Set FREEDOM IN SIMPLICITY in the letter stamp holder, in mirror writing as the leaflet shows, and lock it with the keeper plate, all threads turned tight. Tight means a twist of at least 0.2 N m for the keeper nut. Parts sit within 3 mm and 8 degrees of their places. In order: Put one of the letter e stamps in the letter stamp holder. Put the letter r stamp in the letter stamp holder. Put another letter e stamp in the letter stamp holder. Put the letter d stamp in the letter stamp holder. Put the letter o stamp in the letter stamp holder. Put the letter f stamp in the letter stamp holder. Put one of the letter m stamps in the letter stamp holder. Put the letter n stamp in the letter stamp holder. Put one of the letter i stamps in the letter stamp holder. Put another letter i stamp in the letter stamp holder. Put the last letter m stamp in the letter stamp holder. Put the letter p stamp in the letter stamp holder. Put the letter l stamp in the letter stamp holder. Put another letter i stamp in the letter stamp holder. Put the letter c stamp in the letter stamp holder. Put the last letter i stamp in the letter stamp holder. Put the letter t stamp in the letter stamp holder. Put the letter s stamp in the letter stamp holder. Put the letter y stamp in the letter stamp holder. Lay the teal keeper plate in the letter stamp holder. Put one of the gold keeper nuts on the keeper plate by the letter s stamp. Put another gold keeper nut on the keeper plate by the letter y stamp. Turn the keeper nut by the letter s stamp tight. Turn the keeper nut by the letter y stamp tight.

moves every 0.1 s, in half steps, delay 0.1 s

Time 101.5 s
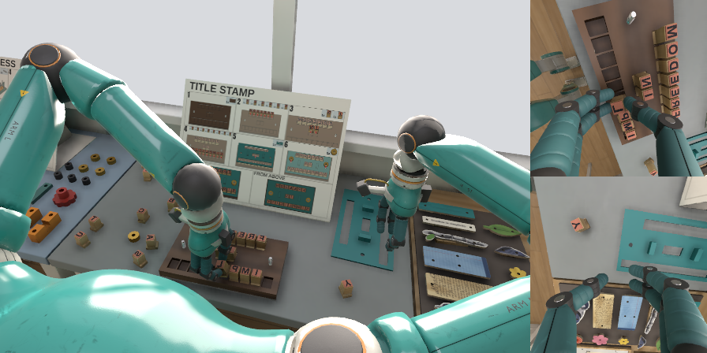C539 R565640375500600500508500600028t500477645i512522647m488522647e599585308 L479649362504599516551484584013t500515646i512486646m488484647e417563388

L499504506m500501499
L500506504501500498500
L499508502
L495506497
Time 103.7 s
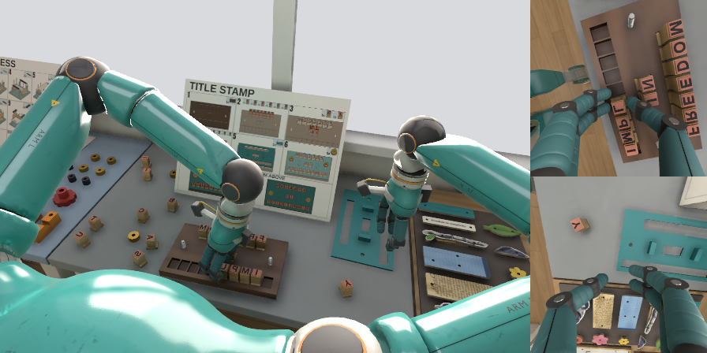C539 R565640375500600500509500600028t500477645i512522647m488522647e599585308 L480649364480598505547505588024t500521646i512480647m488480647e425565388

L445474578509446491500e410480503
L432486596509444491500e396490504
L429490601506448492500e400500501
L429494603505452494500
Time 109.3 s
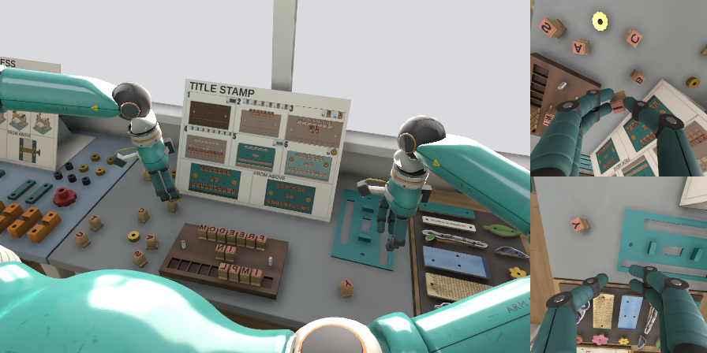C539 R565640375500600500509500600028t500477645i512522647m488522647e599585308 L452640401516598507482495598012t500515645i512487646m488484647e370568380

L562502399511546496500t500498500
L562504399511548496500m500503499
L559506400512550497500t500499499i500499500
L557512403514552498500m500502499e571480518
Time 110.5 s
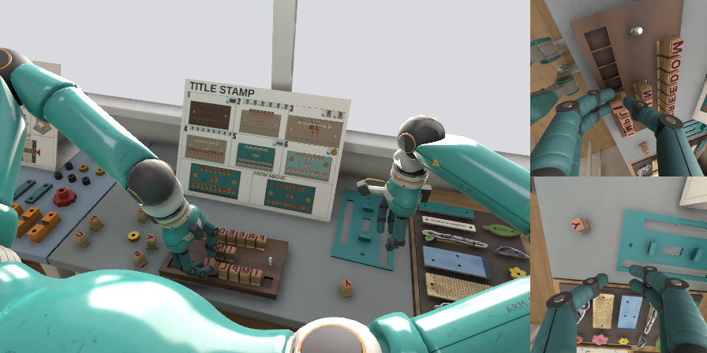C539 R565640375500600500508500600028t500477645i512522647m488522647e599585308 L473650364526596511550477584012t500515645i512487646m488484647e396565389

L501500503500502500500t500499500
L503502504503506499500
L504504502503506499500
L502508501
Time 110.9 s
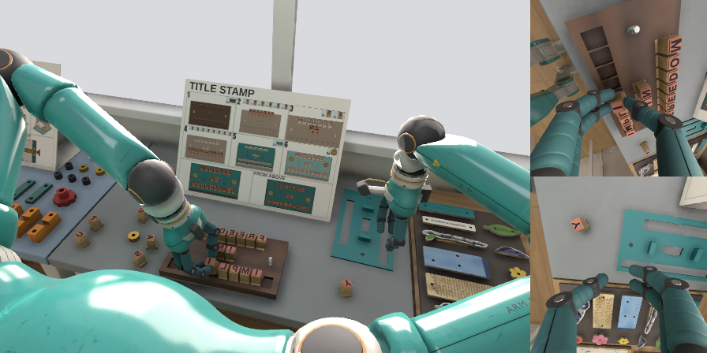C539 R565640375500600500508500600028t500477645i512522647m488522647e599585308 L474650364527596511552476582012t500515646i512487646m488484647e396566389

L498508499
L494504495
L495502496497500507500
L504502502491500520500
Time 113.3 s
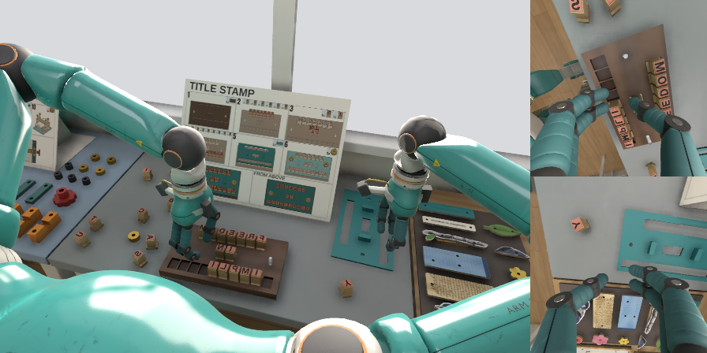C539 R565640375500600500509499600028t500477645i512522647m488522647e599586308 L464644374501600500555500583027t500523645i512478647m488479647e393564388

L405496583e395514474
L406502581501502503500
L408506582
L408512582
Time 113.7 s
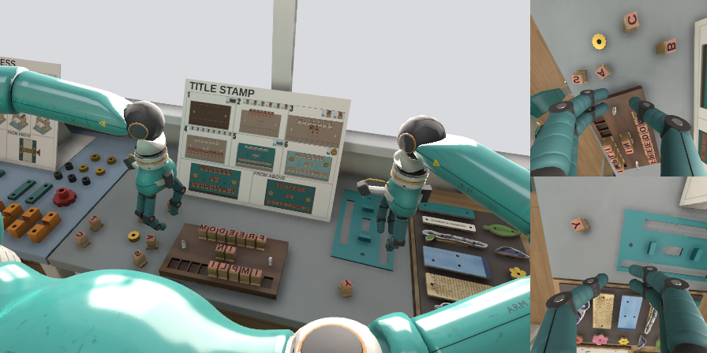C539 R565640375500600500508499600028t500477645i512522647m488522647e599585308 L444644393501600500556500583027t500523645i512478647m488478647e371569382

L410520577
L428528563
L450530545
L475520524
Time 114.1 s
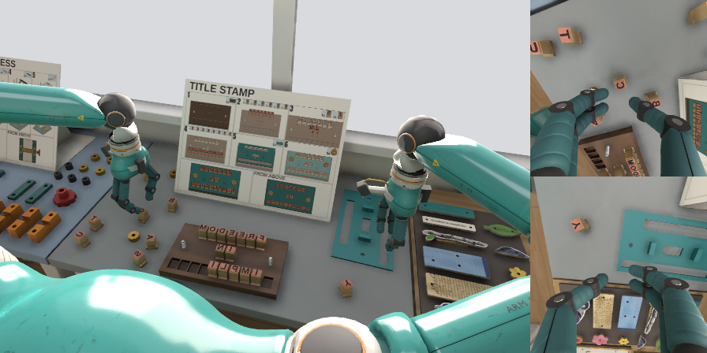C539 R565640375500600500508500600028t500477645i512522647m488522647e599585308 L429648406500600500556500583027t500523645i512478647m488478647e362574378

hold
L500500500
hold
L500502500e504492500
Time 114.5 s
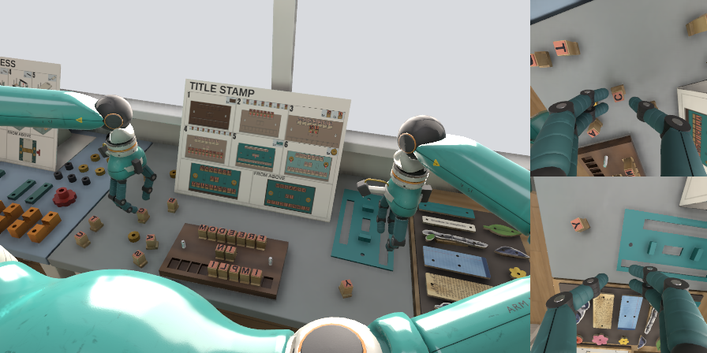C539 R565640375500600500509500600028t500477645i512522647m488522647e599585308 L427650408500600500556500583027t500523645i512478647m488478647e361575377

L500512500
L500522500499500502500
L498528499
L500526500i500501500m500501500
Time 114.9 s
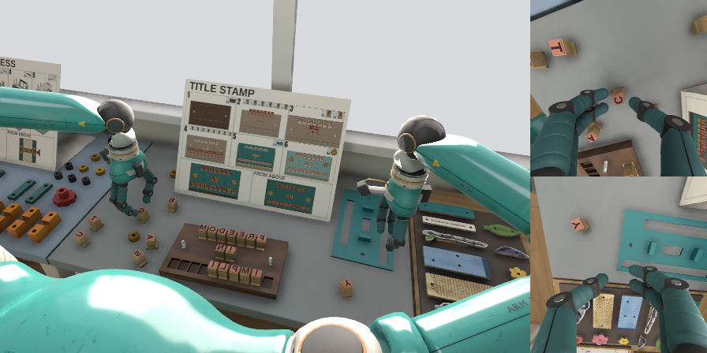C539 R565640375500600500508500600028t500477645i512522647m488522647e599585308 L427653408499600500556501583027t500523645i512478647m488478647e361575378

L500522500t500496499i500503499m500503499
L500516500t500498500i500501500m500501500
L500508500t500496499i500504499m500504499
Lt500500501i500500501m500500501
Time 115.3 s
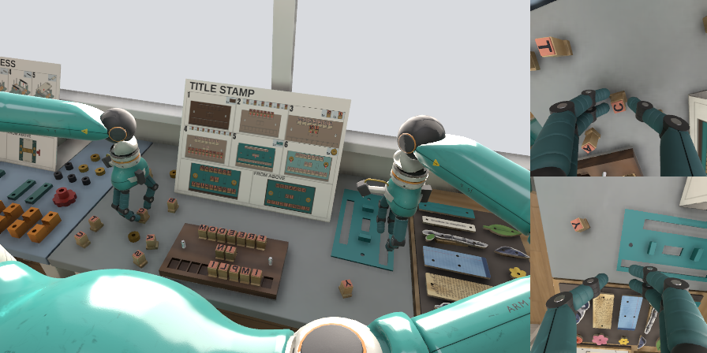C539 R565640375500600500508500600028t500477645i512522647m488522647e599585308 L427658408499600500556501583023t500521645i512480646m488480646e362577379

hold
L500500500t500497500i500504500m500504500
Li500504499m500504499
Lt500487495i500511496m500511496
Lt500498499i500503499m500503499
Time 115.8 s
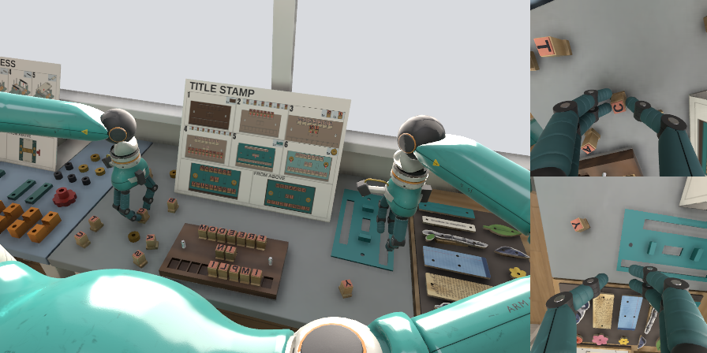C539 R565640375500600500508500600028t500477645i512522647m488522647e599585308 L427658408499600500556501583014t500516644i512485646m488485646e362577379

Lt500491497i500507498m500508498
Lt500487495i500509497m500513496
Lt500486494m500513495
Lt500489496m500514495
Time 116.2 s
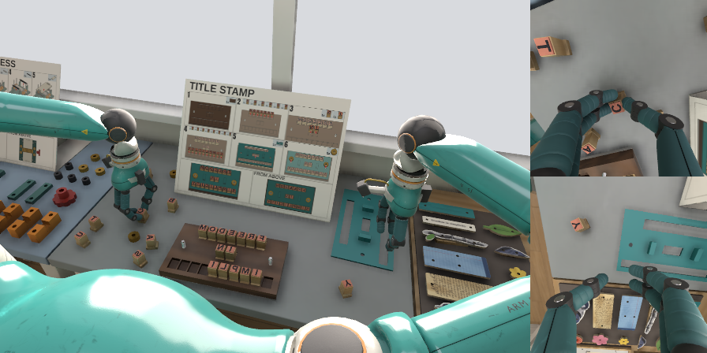C539 R565640375500600500508500600028t500477645i512522647m488522647e599585308 L427658408499600500556501583005t500512643i512494643m488484646e362577379

L500502500t500493497i500501500m500511496
Lt500496499i500497502m500509497
Lt500498500i500495503m500507498
L500482500t500501501i500494503m500505499
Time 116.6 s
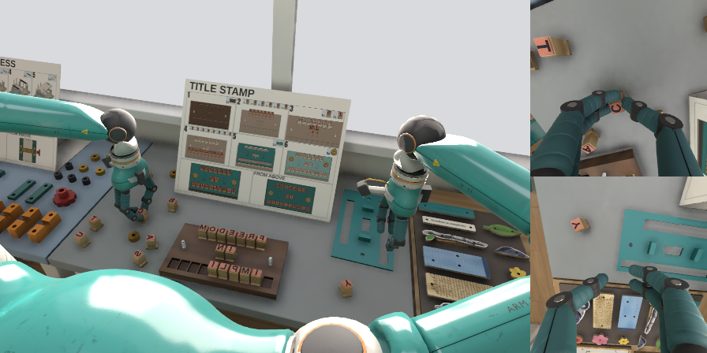C539 R565640375500600500508500600028t500477645i512522647m488522647e599585308 L427658408500600500556500583006t500512644i512494643m488484646e362577379

L501450498t500501501i500495502m500504499
L516430485497500496500t500501500i500496501
L541434460493500492500m500503499
L564450440489498490500m500502499e522474504
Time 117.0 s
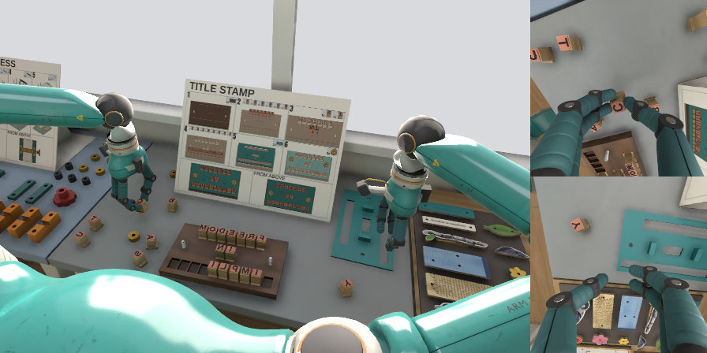C539 R565640375500600500508500600028t500477645i512522647m488522647e599585308 L431645403502600497556501583012t500516645i512488646m488485646e362573377

L576466430489498490500t500499500i500498500
L578480424489498490500t500500501m500501500
L579488423487498489500t500499500i500499500
L579496423487498489500
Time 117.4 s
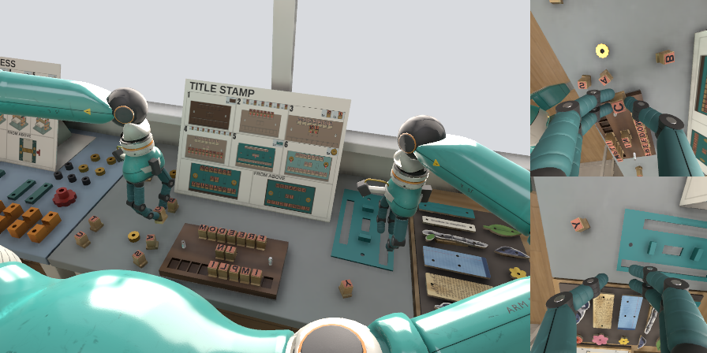C539 R565640375500600500509500600028t500477645i512522647m488522647e599586308 L448640387509599489555504583013t500516646i512486646m488485647e370569381

L581502423489498490500i500501500m500502499e555486524
L578510424487498489500e559490524
L573522431485498489500e557502525
L553538450489498490500m500502500
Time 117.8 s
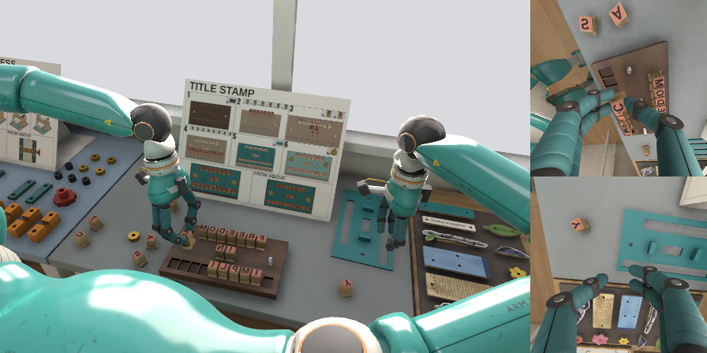C539 R565640375500600500509500600028t500477645i512522647m488522647e599585308 L465642370516597480554508584012t500516646i512487646m488485646e383568386

L524550478i500499501
L504544495
hold
hold
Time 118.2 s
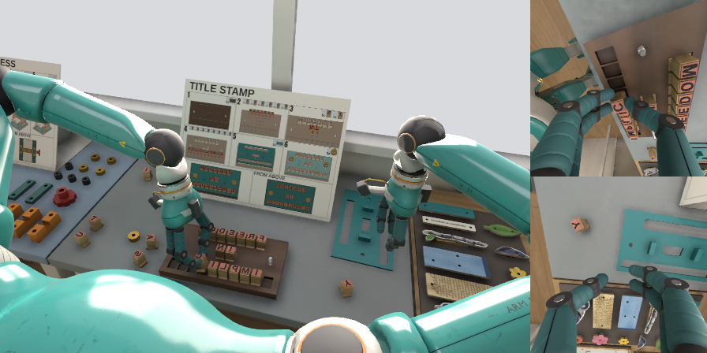C539 R565640375500600500508500600028t500477645i512522647m488522647e599585308 L468650367518596478554509584013t500516646i512486647m488485647e387571389

L499500502
L500500500498500499500
hold
hold
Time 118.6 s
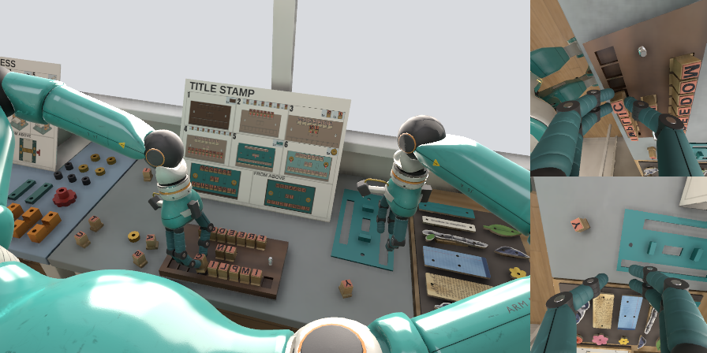C539 R565640375500600500508500600028t500477645i512522647m488522647e599585308 L468650367519596478554509584013t500516646i512486647m488485647e386571389

L502500501500502500500
L505502503502504501500
L504506502
L502508501500502500500
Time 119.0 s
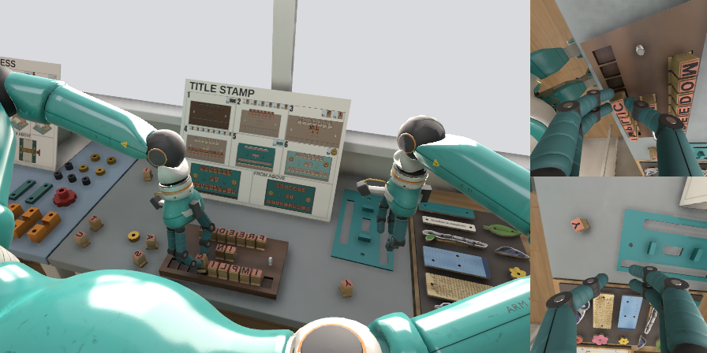C539 R565640375500600500509500600028t500477645i512522647m488522647e599585308 L469650367518596478555509583013t500516646i512486647m488485647e387572390

L496506503
L495502506501500503500
L499502502511500510500
L507502495522500519500
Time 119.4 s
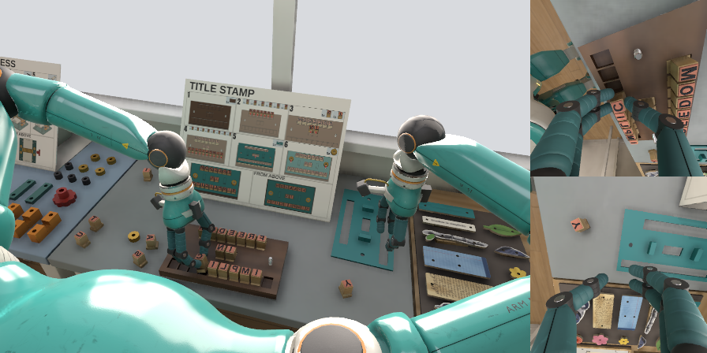C539 R565640375500600500508500600028t500477645i512522647m488522647e599585308 L468651368517596479555509583013t500516646i512486647m488485647e387572390

L512504488528500525500
L513506486528500525500t500500499m500501500e593456491
L508506493519500516500t500499500
Lt500501500i500499500m500499500
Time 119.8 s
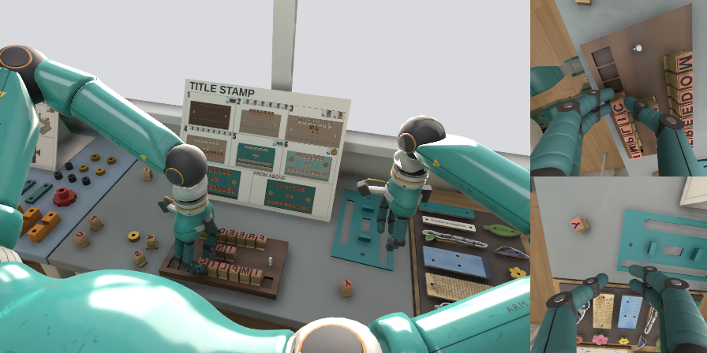C539 R565640375500600500509500600028t500477645i512522647m488522647e599585308 L470653366500600498555502584013t500516645i512486647m488485647e403564389

Lt500502500i500497500m500498500
Lt500504500i500496500m500496500
L501500498
Lt500502500i500497500
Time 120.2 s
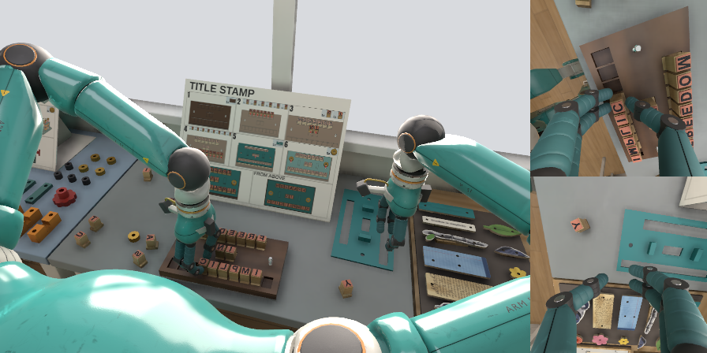C539 R565640375500600500508500600028t500477645i512522647m488522647e599585308 L470653366499600499555501584019t500519645i512483647m488482647e406563389

Li500499500
Lm500500499
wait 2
L499478502500510500500t500503500i500497500m500497500
L494456508500522500500
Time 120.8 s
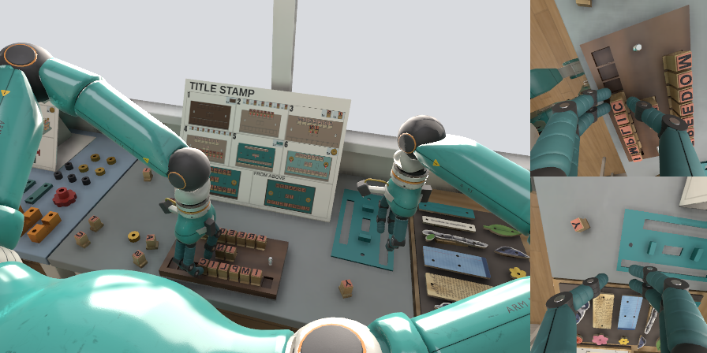C539 R565640375500600500509500600028t500477645i512522647m488522647e599585308 L470651366499600499557501582022t500520645i512481647m488481646e405562388

L483460527500540500500
L471476546500556500500
L458486564500564500500
L450490578500564500500e429520495
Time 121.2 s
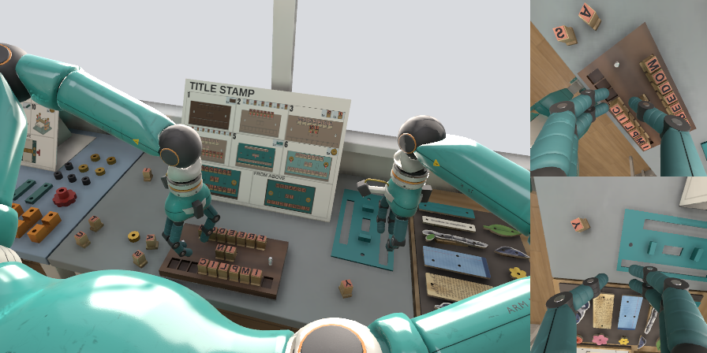C539 R565640375500600500509500600028t500477645i512522647m488522647e599585308 L464645376499600500584501555027t500523645i512479647m488478647e394565388

L444492589500564500500
L441494596500564500500
L438496597499562502500
L438498597502562501500
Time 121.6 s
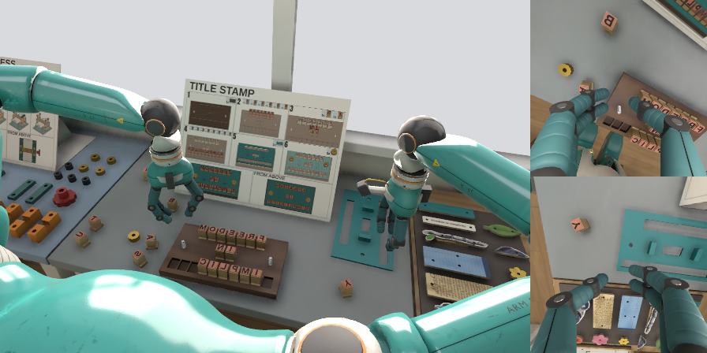C539 R565640375500600500508500600028t500477645i512522647m488522647e599585308 L452643396500600499599501510027t500523645i512479647m488478647e379570386

L438502597502562501500
L437502599500562500500e470518492
L437504599500560500500e480514495
L439506595502562501500
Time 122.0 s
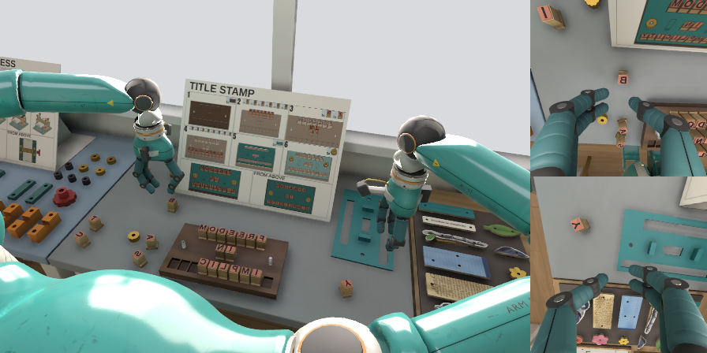C539 R565640375500600500508500600028t500477645i512522647m488522647e599586308 L438643418500600499594500465027t500523645i512479647m488478647e372575385

L439508595502564501500
L440510593502564501500
L447514583500566500500
L454518573500566500500
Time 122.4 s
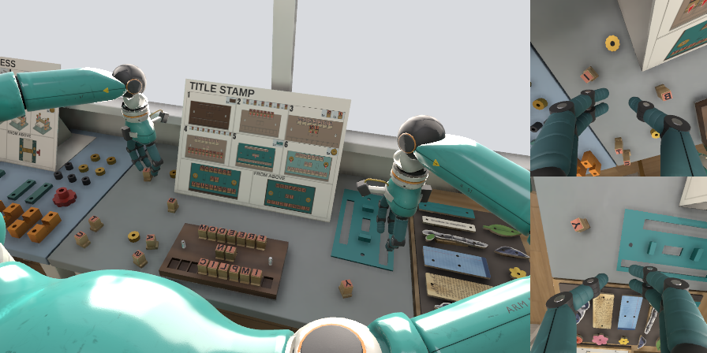C539 R565640375500600500509500600028t500477645i512522647m488522647e599585308 L425646438500600499567499425027t500523645i512479647m488478647e372580386

L466522557502566501500
L477522538502562501500
L488514521502538501500
hold
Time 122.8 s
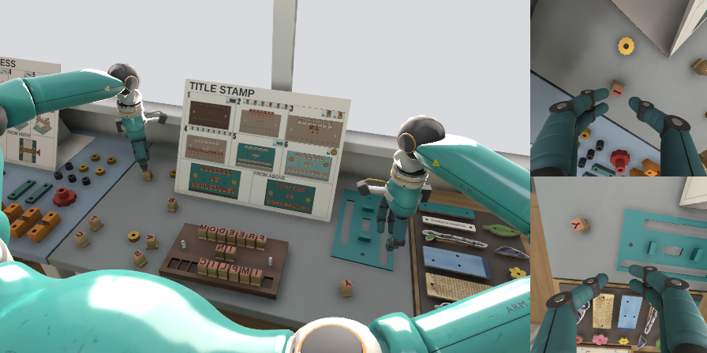C539 R565640375500600500509500600028t500477645i512522647m488522647e599586308 L420650447500600500531500405027t500523645i512479647m488478647e374585389

hold
L501498498500500500500
hold
L500502500
L500514500501502498500e498500499
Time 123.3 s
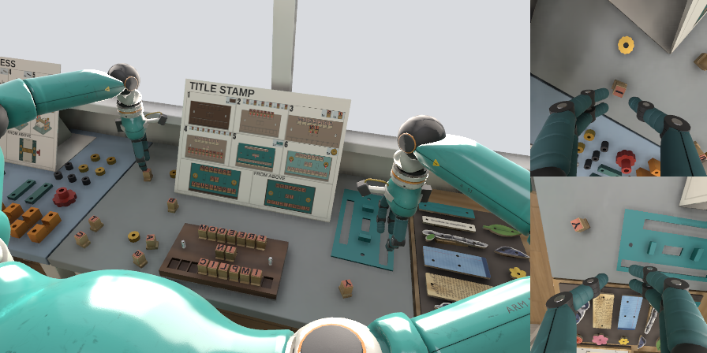C539 R565640375500600500508500600028t500477645i512522647m488522647e599586308 L420650447500600500531500405027t500523645i512479647m488478647e374585389

L499524497e496500498
L499528497
L500528500i500501500m500501500
L500524500t500496499i500504499m500503499
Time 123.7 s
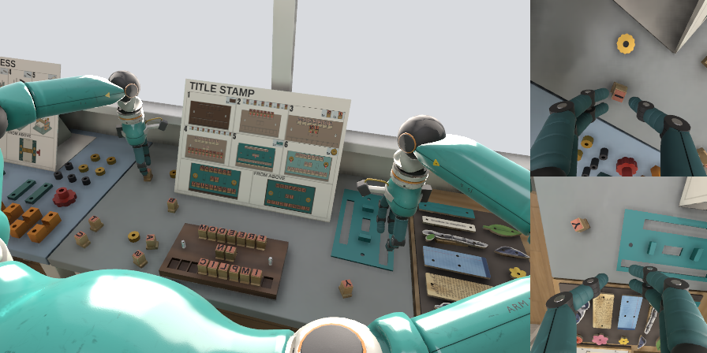C539 R565640375500600500508500600028t500477645i512522647m488522647e599585308 L420656447500600500530500405027t500523645i512479647m488478647e374586389

L500516500t500499500i500501500m500501500
Lt500496499i500503499m500503499
Lt500501500i500499500m500500501
L500500500t500497500i500504500m500503500
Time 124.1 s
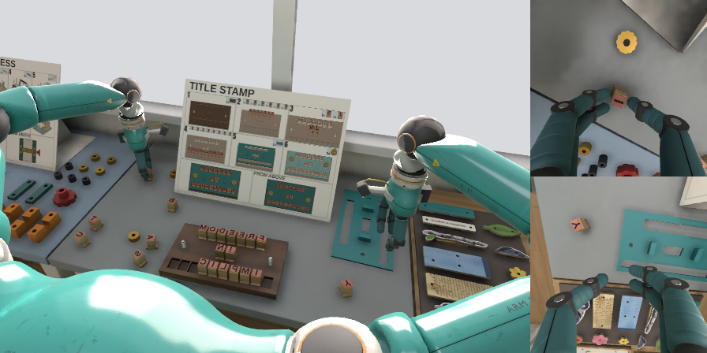C539 R565640375500600500508500600028t500477645i512522647m488522647e599585308 L420658447500600500530500405022t500520645i512481646m488481647e374587389

Lt500497500m500504500
Lt500497501i500504500
Lt500498499i500502499
Lt500490496i500508497m500508497
Lt500497499i500503499m500502499
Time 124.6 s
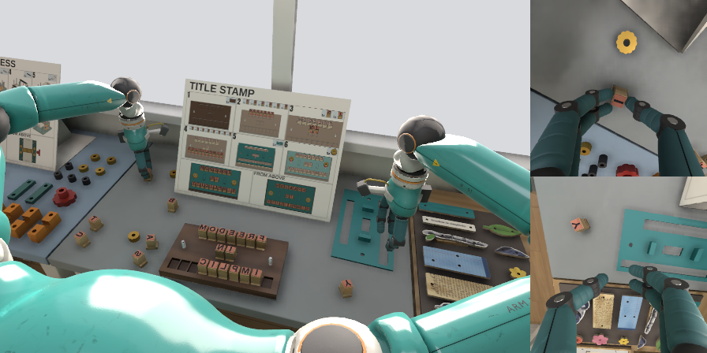C539 R565640375500600500508500600028t500477645i512522647m488522647e599585308 L420658447500600500530500405013t500516644i512485646m488485646e374587389

Lt500493498i500506498m500505498
Lt500489496i500512496m500507498
Lt500488495
Lt500490496
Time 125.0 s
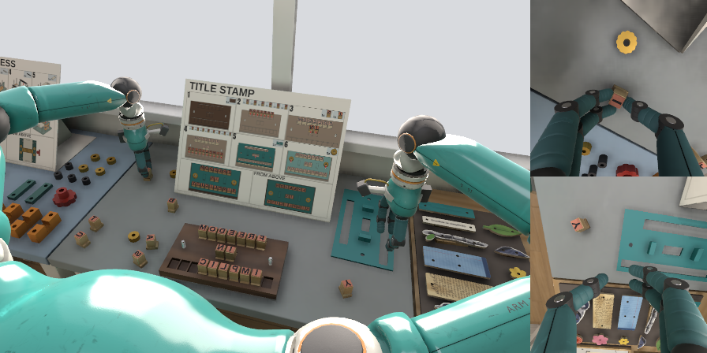C539 R565640375500600500508500600028t500477645i512522647m488522647e599585308 L420658447500600500530500405006t500512644i512485646m488492643e374587389

L500502500t500493498i500510497m500501500
Lt500496499i500509497m500498501
Lt500497500i500507498m500496502
L500496500t500499500i500505499m500495502
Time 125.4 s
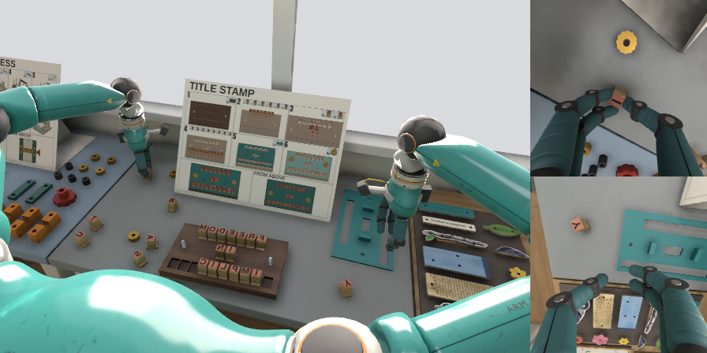C539 R565640375500600500508500600028t500477645i512522647m488522647e599585308 L420658447500600500530500405007t500513644i512485646m488493644e374587389

L503468493498502499500t500501500i500504499m500495502
L510438483497504496500t500501500
L527436453495504496500i500503499m500497501
L544452421492506494500
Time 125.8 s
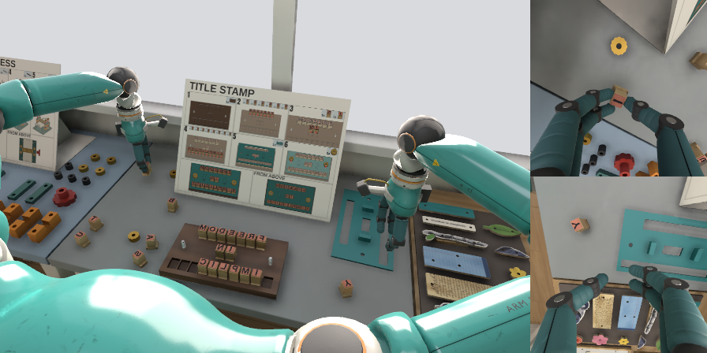C539 R565640375500600500508500600028t500477645i512522647m488522647e599585308 L423648442502600498528498404012t500516645i512485646m488487646e372583387

L552466405490508493500
L554476402492506494500
L557484399492506494500e488484488
L557486399493506492500e494482490
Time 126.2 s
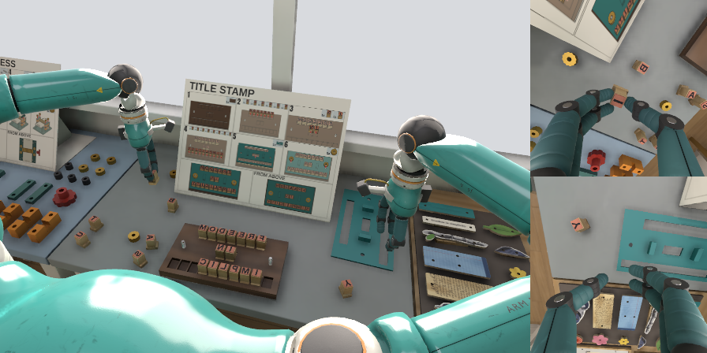C539 R565640375500600500508500600028t500477645i512522647m488522647e599585308 L433642423506600493523492403013t500516645i512485646m488486646e368580384

L557490399493506492500e498488495
L557492399493506492500e503492499
L557498399490506493500e512490503
L557498399490506493500
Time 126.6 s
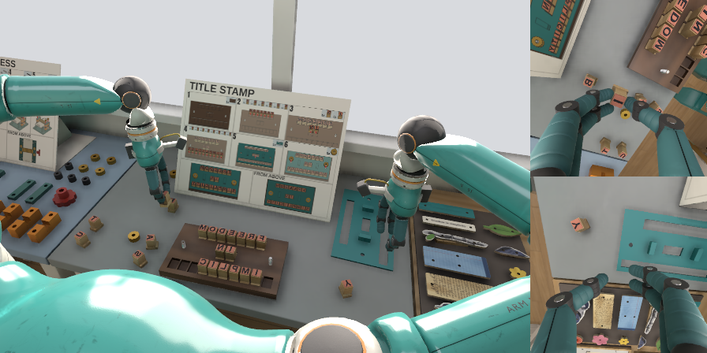C539 R565640375500600500509500600028t500477645i512522647m488522647e599585308 L447640397511599487517485403013t500516645i512485646m488486646e369576383

L555502398493506492500
L555506400493506492500
L553514403491506491500
L549522412491508491500e535504519
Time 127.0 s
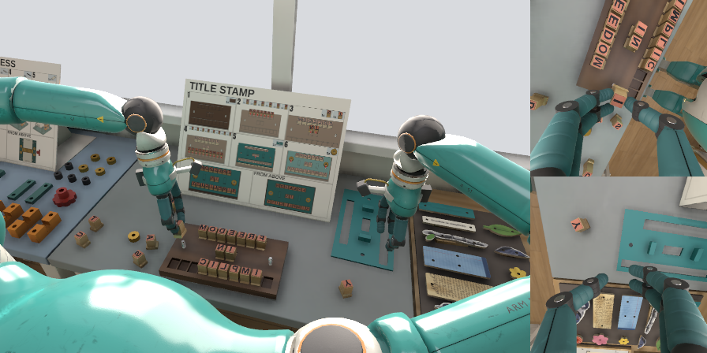C539 R565640375500600500509500600028t500477645i512522647m488522647e599585308 L459642375516597481512479403013t500516645i512485646m488486646e375576386

L531538444495506493500e525512517
L512548479495502496500e512522512
L502534496e504516506
hold
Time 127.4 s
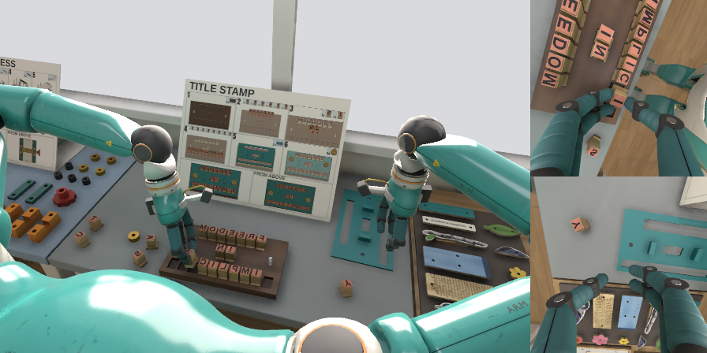C539 R565640375500600500508500600028t500477645i512522647m488522647e599585308 L463650367518596477509475404013t500516645i512485646m488486646e379579389

hold
hold
L503498499502496501500
L505498498504494502500
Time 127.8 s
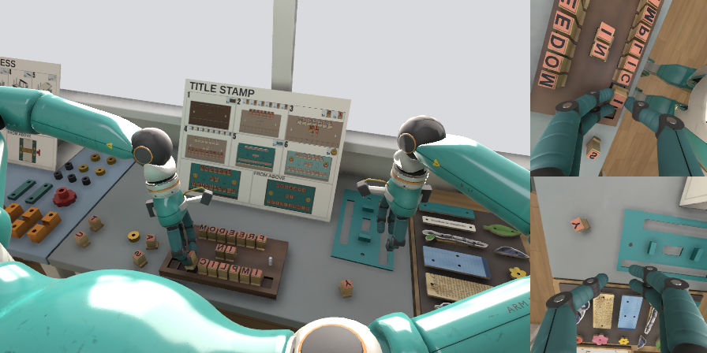C539 R565640375500600500508500600028t500477645i512522647m488522647e599585308 L463650368518596477509475404013t500516645i512485646m488486646e379579389

L505502498502496501500
L503506499
L500508500
L497508501
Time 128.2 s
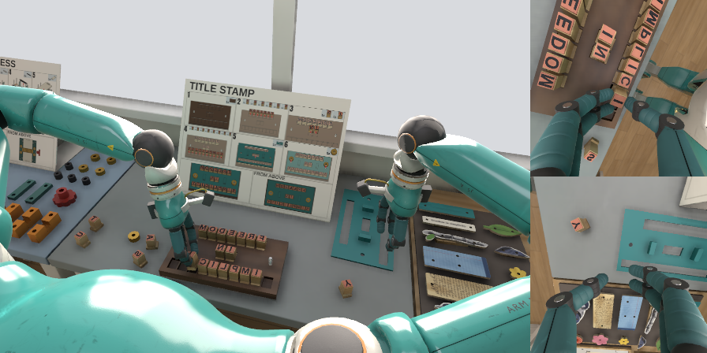C539 R565640375500600500508500600028t500477645i512522647m488522647e599585308 L464650367518596479512477403013t500516645i512485646m488486646e380579390

L496504505
L497502507502500501500
L502502501511500510500
L508504493522500519500
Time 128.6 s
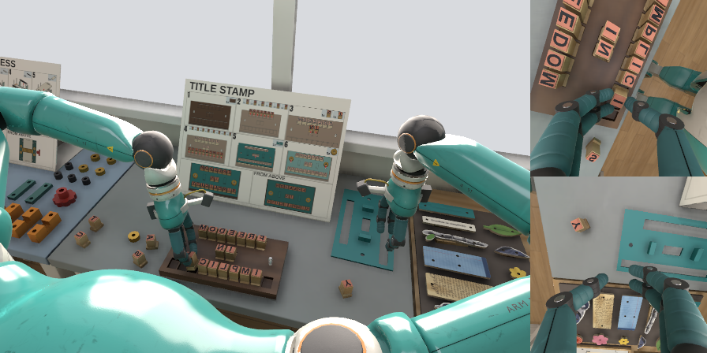C539 R565640375501600500508500600028t500477645i512522647m488522647e599585308 L463651368516597482512480403013t500516645i512485646m488486646e382578390

L512506488530500525500
L512508488530500525500
L506506492519500516500i500501500
Lt500501500i500499500m500499500
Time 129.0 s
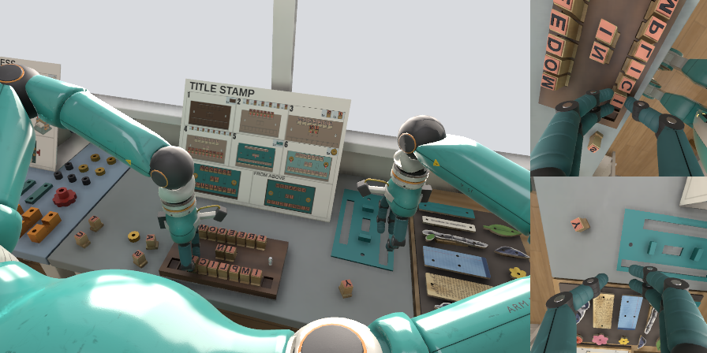C539 R565640375500600500509500600028t500477645i512522647m488522647e599585308 L465653366499600501514501401013t500516645i512485646m488486646e398572392

Lt500503500i500498500m500497500
Li500497500
hold
Lm500498500
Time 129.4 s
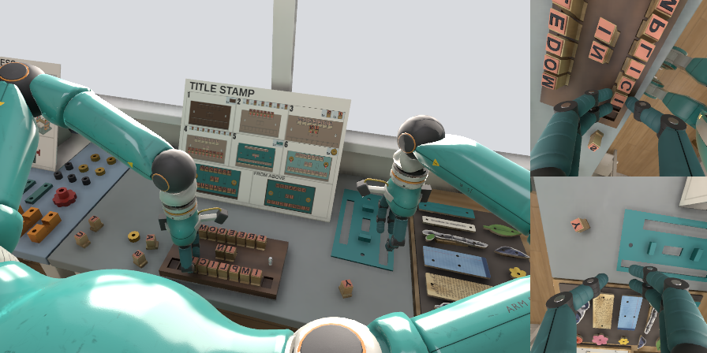C539 R565640375500600500508500600028t500477645i512522647m488522647e599585308 L464653366499600501514501401017t500518645i512483647m488484646e398572392

Lt500501500
Lm500498500
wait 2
L491472505500502500500t500504500i500496500m500496500e483480490
L476448513500506500500e456470481
L444454529500508500500e416484476
